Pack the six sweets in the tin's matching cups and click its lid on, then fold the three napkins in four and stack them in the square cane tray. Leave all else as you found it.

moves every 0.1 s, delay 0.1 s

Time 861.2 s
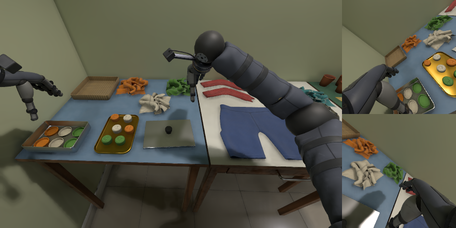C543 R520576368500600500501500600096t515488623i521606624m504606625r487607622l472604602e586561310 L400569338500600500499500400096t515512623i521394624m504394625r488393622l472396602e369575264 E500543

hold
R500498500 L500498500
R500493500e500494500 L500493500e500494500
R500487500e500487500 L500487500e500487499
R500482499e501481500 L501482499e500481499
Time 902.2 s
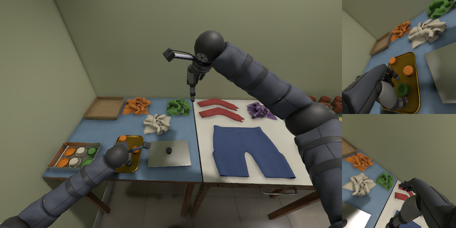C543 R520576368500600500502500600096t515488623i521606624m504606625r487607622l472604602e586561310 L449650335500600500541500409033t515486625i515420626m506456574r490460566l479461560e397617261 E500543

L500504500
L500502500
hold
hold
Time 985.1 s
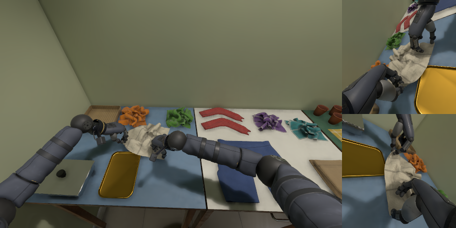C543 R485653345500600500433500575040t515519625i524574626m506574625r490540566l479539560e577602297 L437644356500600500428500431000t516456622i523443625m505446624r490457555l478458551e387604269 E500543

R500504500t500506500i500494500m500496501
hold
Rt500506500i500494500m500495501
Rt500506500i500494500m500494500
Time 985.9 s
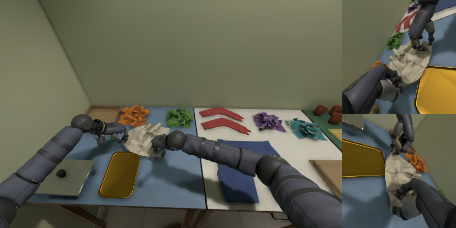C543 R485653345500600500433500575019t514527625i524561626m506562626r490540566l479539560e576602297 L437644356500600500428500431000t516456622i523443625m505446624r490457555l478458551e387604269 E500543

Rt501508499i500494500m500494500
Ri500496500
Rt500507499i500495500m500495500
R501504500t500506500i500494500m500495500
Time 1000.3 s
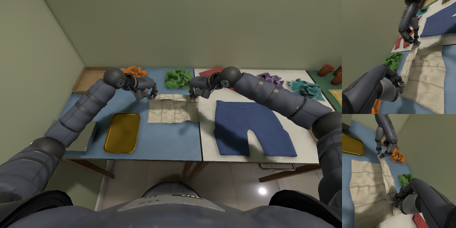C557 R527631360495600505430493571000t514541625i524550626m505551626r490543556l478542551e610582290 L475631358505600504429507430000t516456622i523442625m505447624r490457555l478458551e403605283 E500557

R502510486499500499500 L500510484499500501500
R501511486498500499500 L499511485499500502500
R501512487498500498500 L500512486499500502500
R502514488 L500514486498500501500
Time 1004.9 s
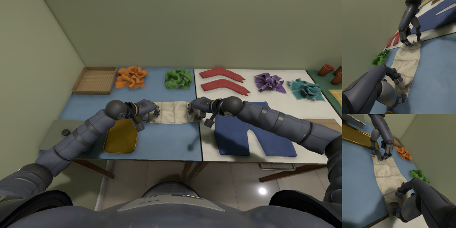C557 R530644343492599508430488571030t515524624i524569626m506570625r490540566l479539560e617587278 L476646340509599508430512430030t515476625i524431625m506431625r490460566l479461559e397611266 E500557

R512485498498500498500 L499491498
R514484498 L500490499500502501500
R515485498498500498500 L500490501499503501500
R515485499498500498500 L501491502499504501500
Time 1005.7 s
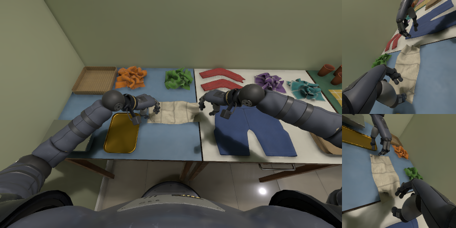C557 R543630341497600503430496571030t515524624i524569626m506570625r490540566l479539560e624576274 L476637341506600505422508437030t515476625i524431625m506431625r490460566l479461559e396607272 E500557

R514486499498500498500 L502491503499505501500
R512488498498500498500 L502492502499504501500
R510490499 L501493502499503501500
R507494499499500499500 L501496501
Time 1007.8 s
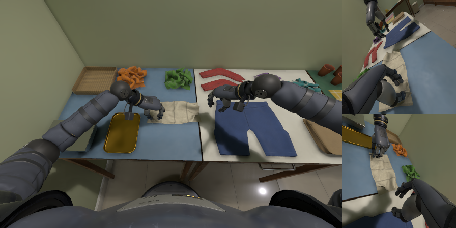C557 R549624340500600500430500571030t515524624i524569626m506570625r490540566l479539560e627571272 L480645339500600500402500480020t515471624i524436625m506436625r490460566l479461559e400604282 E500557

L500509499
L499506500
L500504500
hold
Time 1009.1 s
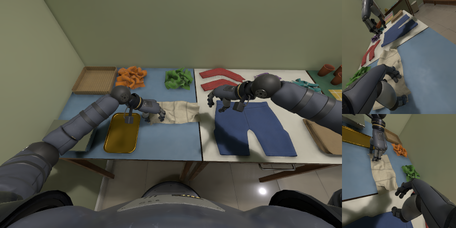C557 R549624341500600500430500571030t515524624i524569626m506570625r490540566l479539560e627571272 L478649339500600500402500479046t515482624i524418624m506424625r490460566l479461559e399605280 E500557

L498500500t500496500i500502501m500501500
L499500500t501491499i500503500m500504499r500500498l500499499
Lt500501500i500503500m500500501r500500501l500500501
Li500504500m500499500l500500501
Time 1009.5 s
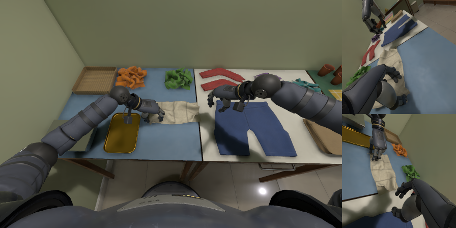C557 R549624341500600500430500571030t515524624i524569626m506570625r490540566l479539560e627571272 L477649339500600500402500479038t515477624i524421625m506426625r490460565l479461559e399605280 E500557

Ll500500501
Li500502500m500499500
hold
Li500501500
L500498500
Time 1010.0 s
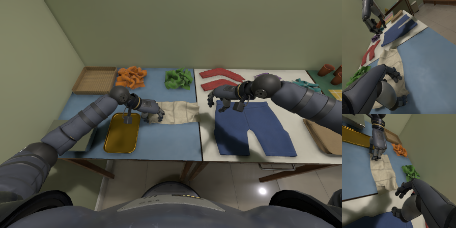C557 R549624341500600500430500571030t515524624i524569626m506570625r490540566l479539560e627571272 L477649339500600500402500479043t515482624i524424625m506424625r490460566l479461560e399605280 E500557

L500494500
L500488500
L502484501500501500500
L509486505500502500500
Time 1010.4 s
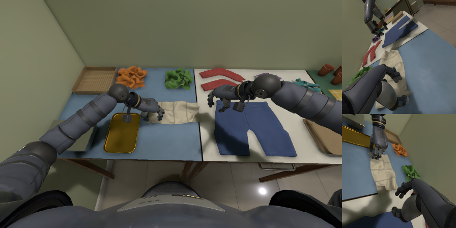C557 R549624341500600500430500571030t515524624i524569626m506570625r490540566l479539560e627571272 L477644339500600500402500480043t515482624i524425625m506424625r490460566l479461560e399604281 E500557

L516491508500504500500
L520496511500505500500
L522499512500505500500
L522499511500505500500
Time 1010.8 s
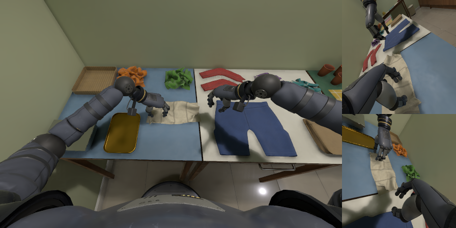C557 R549624340500600500430500571030t515524624i524569626m506570625r490540566l479539560e627571272 L486642343500600499401500486043t515482624i524425625m506424625r490460566l479461560e406603288 E500557

L521499511501505500500
L521499511501505500500
L522499512500505500500
L522500512500505500500
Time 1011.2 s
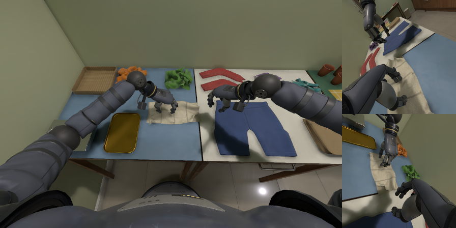C557 R549624341500600500430500571030t515524624i524569626m506570625r490540566l479539560e627571272 L495641349500600500400500494043t515482624i524425625m506424625r490460566l479461560e416602295 E500557

L520500511500505500500
L515499508500504500500
L509499504
L504499502
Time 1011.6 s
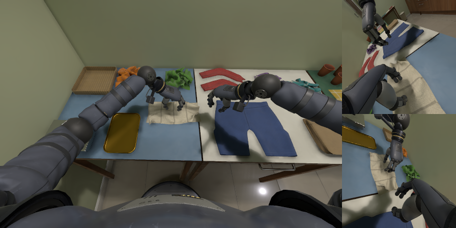C557 R549624340500600500430500571030t515524624i524569626m506570625r490540566l479539560e627571272 L502641352500600499400500500043t515482624i524425625m506424625r490460566l479461560e424601299 E500557

hold
hold
L499502500t500505500i500495500m500496500
L499505500t500509500i500491500m500492500
L500507500m500492500
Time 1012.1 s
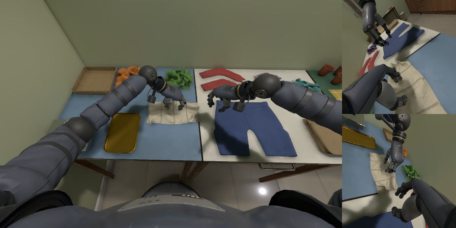C557 R549624341500600500430500571030t515524624i524569626m506570625r490540566l479539560e627571272 L502642352500600500400500500047t515484624i524422625m506422625r490460566l479461560e424601299 E500557

L500507499
L500508499
L500509500
L500508500
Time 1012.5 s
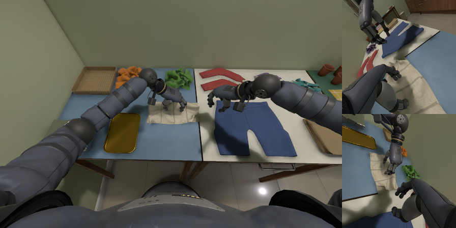C557 R549624341500600500430500571030t515524624i524569626m506570625r490540566l479539560e627571272 L503645352500600499400500500060t515491624i524416625m506416625r490460566l479461560e425602299 E500557

L500508500
L500507500
L500505500
L500503500
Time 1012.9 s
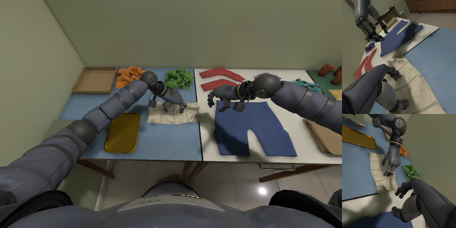C557 R549624341500600500430500571030t515524624i524569626m506570625r490540566l479539560e627571272 L503649352500600499400500500060t515491624i524416625m506416625r490460566l479461560e425603298 E500557

L500503500
hold
hold
Lt500494500i500504500m500504500
L499502499i500505500
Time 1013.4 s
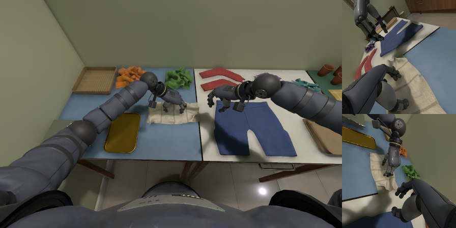C557 R549624341500600500430500571030t515524624i524569626m506570625r490540566l479539560e627571272 L503649353500600500400500500060t515491624i524416625m506416625r490460566l479461560e426603298 E500557

Lt500494500i500505500m500505500
Lt500495500i500505500m500504500
L499502500t500496500i500505500m500504500
Lt500496500i500505500m500504500
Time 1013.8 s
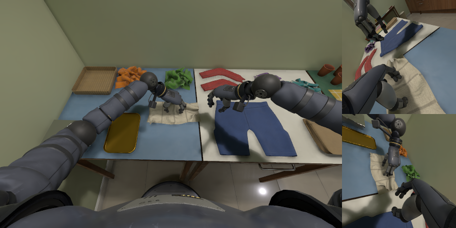C557 R549624341500600500430500571030t515524624i524569626m506570625r490540566l479539560e627571272 L503649352500600500400500500049t515485624i524421625m506421625r490460566l479461560e425603298 E500557

Lt500496500i500505500m500504500
Li500505500m500504500
Lt500496500i500505500m500504500
Li500505500m500504500
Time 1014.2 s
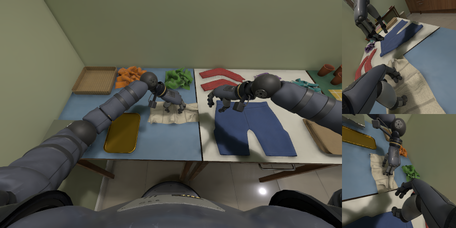C557 R549624341500600500430500571030t515524624i524569626m506570625r490540566l479539560e627571272 L503649352500600500400500500041t515481624i524426625m506426625r490460566l479461560e425603298 E500557

Lt500497500i500505500m500504500
Lt500496500i500505500m500504500
Li500505500m500504500
Lt500496500i500505500m500504500
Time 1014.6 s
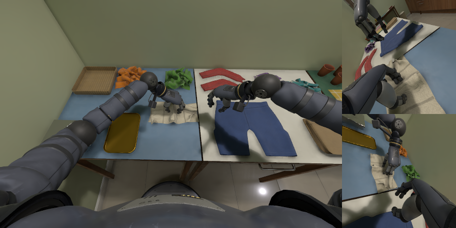C557 R549624341500600500430500571030t515524624i524569626m506570625r490540566l479539560e627571272 L503649352500600500400500500033t515478624i524430625m506431625r490460566l479461560e425603298 E500557

Lt500496500i500505500m500504500
Lt500496500i500505500m500504500
Lt500496500i500505500m500504500
Lt500496500i500505500m500504500
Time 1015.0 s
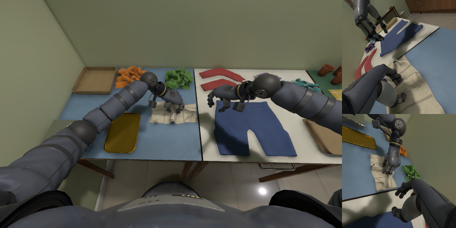C557 R549624341500600500430500571030t515524624i524569626m506570625r490540566l479539560e627571272 L503649352500600500400500500024t515474624i524436625m506436625r490460566l479461560e425603298 E500557

Lt500496500i500505500m500504500
Lt500496500i500506500m500504500
Lt500495500i500506500m500504500
Lt500495500i500506500m500504500
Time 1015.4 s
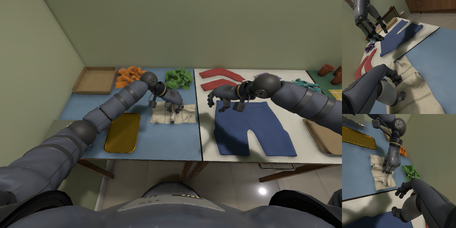C557 R549624341500600500430500571030t515524624i524569626m506570625r490540566l479539560e627571272 L503649352500600500400500500014t515470624i524442626m506440625r490460566l479461560e425603298 E500557

Lt500495500i500506500m500504500
Lt500495500i499506499m500504500
Lt500495500i499506499m500505500
Lt500495500i500506499m500505500
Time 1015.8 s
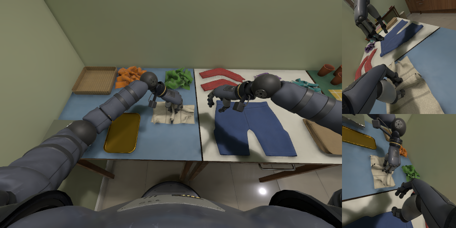C557 R549624341500600500430500571030t515524624i524569626m506570625r490540566l479539560e627571272 L503649352500600500400500500003t515465625i524448626m506445625r490460566l479461560e425603298 E500557

Lt500494500m500505500
Lt500498500m500506500
Lt500498499m500506499
Lt501490497i498504498m499504498r500500499l500500499
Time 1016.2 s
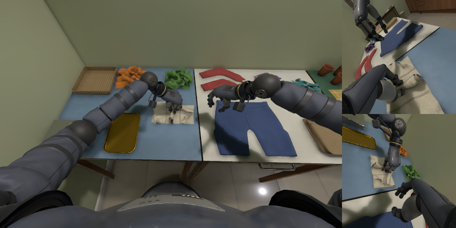C557 R549624341500600500430500571030t515524624i524569626m506570625r490540566l479539560e627571272 L503649353500600500400500500000t515465626i525451625m507448627r490460566l479461560e425603298 E500557

Lt501485496i497505498m499505497r500500497l500500497
Lt501483495i497506497m499505496l501500497
Lr500500497
Lr500500497l501499497
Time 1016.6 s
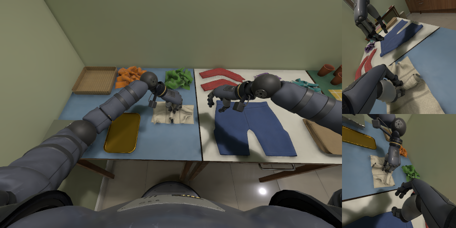C557 R549624341500600500430500571030t515524624i524569626m506570625r490540566l479539560e627571272 L503649352500600500400500500000t514465625i524452625m506449626r490460564l479461557e425603298 E500557

hold
Lr500500497
Lr500500497l500500498
Ll500500498
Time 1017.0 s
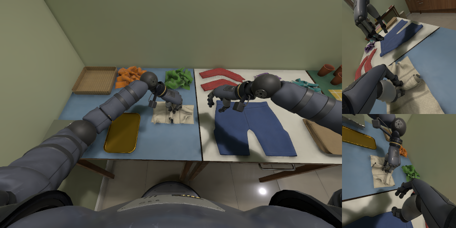C557 R549624341500600500430500571030t515524624i524569626m506570625r490540566l479539560e627571272 L503649352500600500400500500000t514465625i524452625m506448626r491460560l479460554e425603298 E500557

Lr499499497l500500498
Ll500499498
hold
Lr500499499l500499499
L499503500500501498500l500499499
L499503500500501496500r500499499
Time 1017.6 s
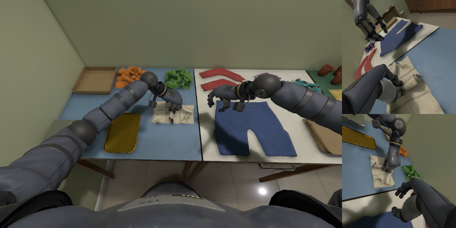C557 R549624341500600500430500571030t515524624i524569626m506570625r490540566l479539560e627571272 L503649352500600500400500500000t514465625i524452625m506448626r490459557l478459552e425603298 E500557

L498502500500500494500r500499499
L497502500500500491500r500499499
L497502500500500488500
L497501500500500487500
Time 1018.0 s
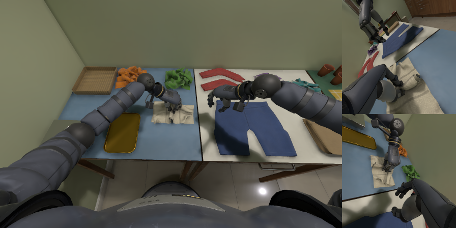C557 R549624341500600500430500571030t515524624i524569626m506570625r490540566l479539560e627571272 L502648352511599500401511501000t514465625i524453625m506448626r490458556l478458551e423606295 E500557

L497501500500500486500
L497502500499500486500
L497502500499500486500
L497501500500500486500
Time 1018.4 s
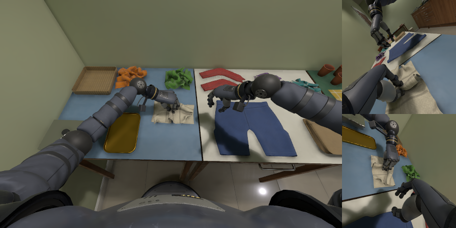C557 R549624341500600500430500571030t515524624i524569626m506570625r490540566l479539560e627571272 L502648352531595500405531501000t514465625i524453625m506448626r490458556l478458551e421609290 E500557

L497501500500499486500
L498502500500500486500
L498502500500500488500
L499501500500500490500
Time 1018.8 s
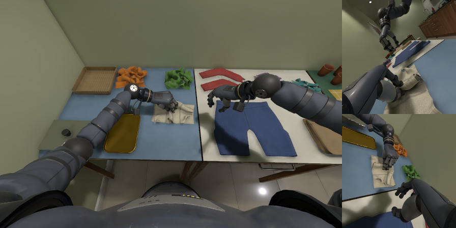C557 R549624341500600500430500571030t515524624i524569626m506570625r490540566l479539560e627571272 L501647352550587500413550501000t514465625i524453625m506448626r490458556l478458551e422613286 E500557

L500501500500500493500m499507497
L500501500499500496500
hold
hold
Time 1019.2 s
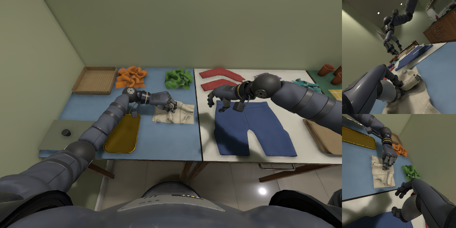C557 R549624341500600500430500571030t515524624i524569626m506570625r490540566l479539560e627571272 L501647352557582500418557500000t514465625i523453625m506448626r490458556l478458551e423614285 E500557

R498501500t500502500i500498500m500498500
R495502500t500504499i500497499l500500499
R490505499t500502500i500498500l501500500e496501507
R485506499t500503499i500497499m500498499l500500499e494504509
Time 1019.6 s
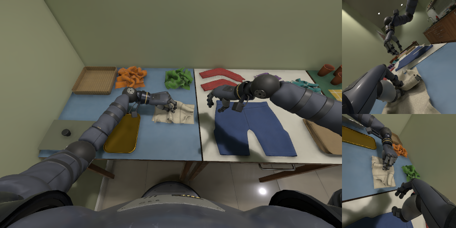C557 R548625340500600500430500571026t515527624i524567625m506568625r490540566l478539559e626571273 L501647352557582500418557500000t514465625i523453625m506448626r490458556l478458551e423614285 E500557

R481507499500501500500t500499501i500501500m500499500l501500500
R479509499500502500500i500501500
R479509499
R479509499500501500500
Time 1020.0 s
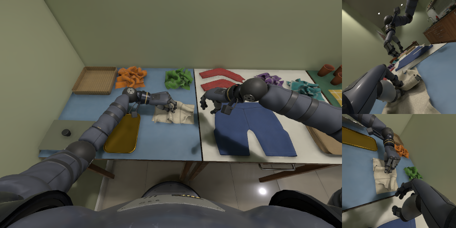C557 R539629340500600500431500572026t515526624i524567625m506567625r490540566l479539559e622576278 L501647352557582500418557500000t514465625i523453625m506448626r490458556l478458551e424614285 E500557

R479509499500501500500
R478509498500501500500
R478509498500501500500
R479509499500501500500
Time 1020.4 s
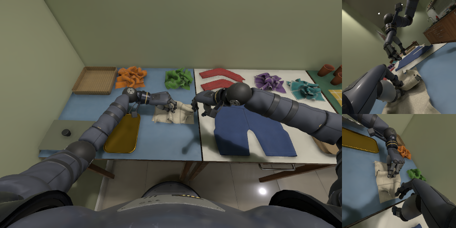C557 R530633339500600500432500573026t515526625i524567625m506567625r490540566l479539559e616582283 L501647352557582500418557500000t514465625i523453625m506448626r490458556l478458551e424614285 E500557

R480510501500501500500
R482512503500501500500
R487516506
R491518507
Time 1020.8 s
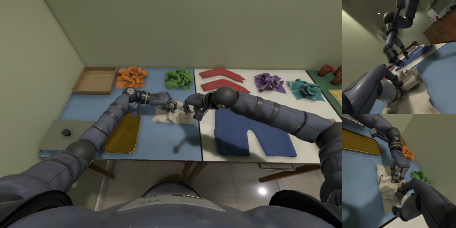C557 R521638340500600499433501574026t515526625i524567625m506567625r490540566l479539559e609588287 L501647352557582500418557500000t514465625i523453625m506448626r490458556l478458551e424614285 E500557

R496517504
R499514501
R500510500
R500506500
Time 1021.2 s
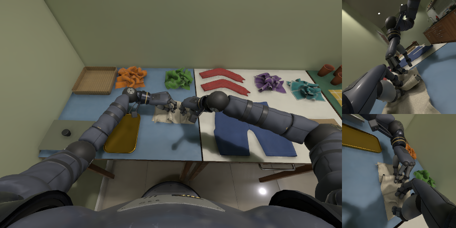C557 R520645342500600499433501574026t515526625i524567625m506567625r490540566l479539559e607591287 L501647352557582500418557500000t514465625i523453625m506448626r490458556l478458551e424614285 E500557

hold
hold
hold
Rt500506500i500496500m500495500
hold
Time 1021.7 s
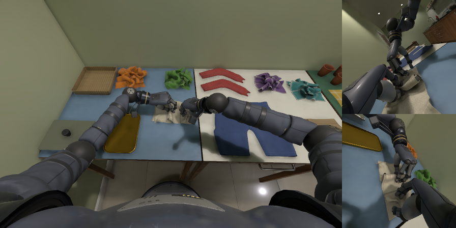C557 R520646342500600500433500574025t515527625i524567625m506566625r490540566l479539559e607591287 L501647352557582500418557500000t514465625i523453625m506448626r490458556l478458551e424614285 E500557

Rt500506500i500495500m500495500
Rt500505500i500495500m500495500
Rt500505500i500495500m500495500
Rt500505500i500495500m500495500
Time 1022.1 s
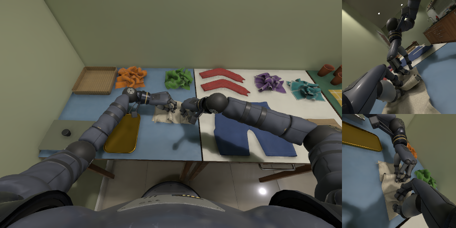C557 R520646342500600500433500574011t515534625i524560625m506559625r490540566l479539559e607591286 L501647352557582500418557500000t514465625i523453625m506448626r490458556l478458551e424614285 E500557

Rt500505500i500495500m500495500
Rt500505500i500495500m500495500
Rt500505500i500495500m500495500
Rt500506500i500495500m500495500
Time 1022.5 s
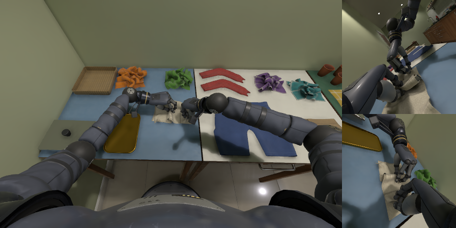C557 R520646342500600500433500574000t515540625i524555626m506554626r490540566l479539559e607591286 L501647352557582500418557500000t514465625i523453625m506448626r490458556l478458551e424614285 E500557

Rt500507500i500494500m500494500
Ri500493499m500493499
Rt500506498i499496499m500496498
Rt501512496i498494498m499492496r500500499l500500499
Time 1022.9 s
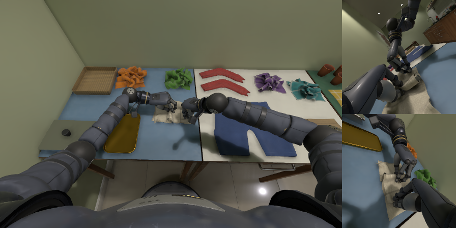C557 R520646342500600500433500574000t515540626i525550626m507552627r490540566l479539559e607591286 L501647352557582500418557500000t514465625i523453625m506448626r490458556l478458551e424614285 E500557

Rt501515496i498494498m499491496r500500497l500500497
hold
Rr500500497
Rr500500497l501501498
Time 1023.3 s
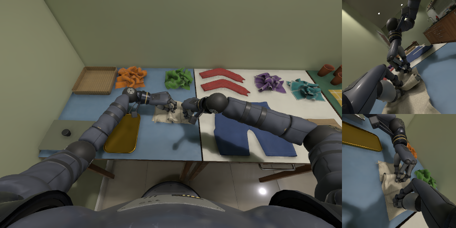C557 R520646342500600500433500574000t515541626i524547625m508551628r490540562l479539556e607591286 L501647352557582500418557500000t514465625i523453625m506448626r490458556l478458551e424614285 E500557

Rl501501498
Rr500500497l501501498
Rr500501497l500500498
hold
Rl500501498
Rr500501499
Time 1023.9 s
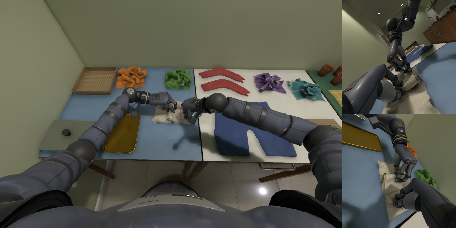C557 R520646342500600500433500574000t515541626i524547625m508551628r490541558l479540553e607591286 L501647352557582500418557500000t514465625i523453625m506448626r490458556l478458551e424614285 E500557

R500499500l500501499
R500497500r499501499
R501495499
R502494498e504494501
R504494497
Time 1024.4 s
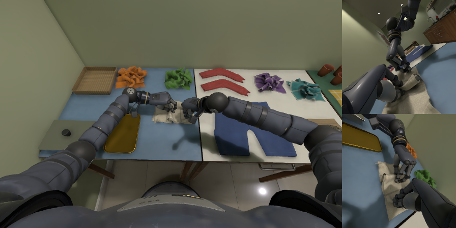C557 R520644341500600500433500574000t515541626i524547625m508551628r490542557l478541552e608590287 L501647352557582500418557500000t514465625i524453625m506448626r490458556l478458551e424614285 E500557

R504495496
R503497495
R503498496
hold
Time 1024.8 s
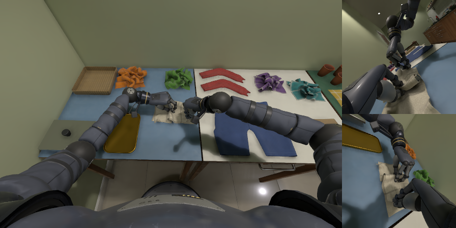C557 R521642340500600500433500574000t515541626i524547625m508551628r490542557l478541552e610588286 L501647352557582500418557500000t514465625i523453625m506448626r490458556l478458551e424614285 E500557

R501500499
hold
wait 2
R501499500t500511496i499499499m498494496r500500501l500500501
R501498499t500499499i501508501m499504498r500499504l500500502
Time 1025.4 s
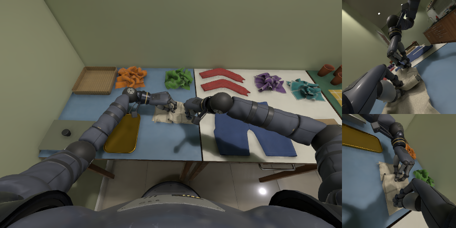C557 R522642339500600500433500574000t515541626i524547625m508552628r490542557l478541552e610588285 L502647352557582499418557500000t514465625i524453625m506448626r490458556l478458551e424614285 E500557

R502497498t500489500i501517502m499514498l500499503
R502496498t501483499i502521501m500517499r500499507l501498506
R503494497t500483499i500517500m500515499
R503494497t500490499i499511499l501499504
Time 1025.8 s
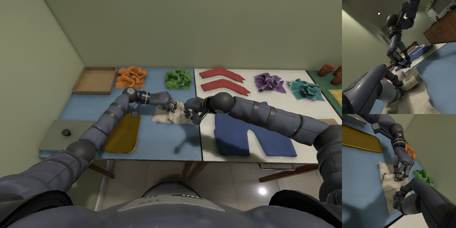C557 R523641338500600500433500574019t515530625i525563626m506566626r490540563l478539557e611587285 L501647352557582500418557500000t514465625i523453625m506448626r490458556l478458551e424614285 E500557

R503495497m500503500r500500502
R502496498
R501498499
R500499499
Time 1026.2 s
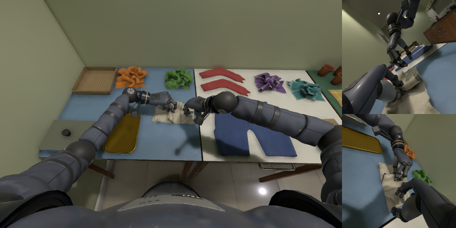C557 R524638337500600500433500574033t515523625i524571626m507571625r490540566l479539560e612586284 L501647352557582500418557500000t514465625i524453625m506448626r490458556l478458551e424614285 E500557

hold
hold
R500500500501501501500t500506500i500495500m500495500
R500501500503501502500i500494500
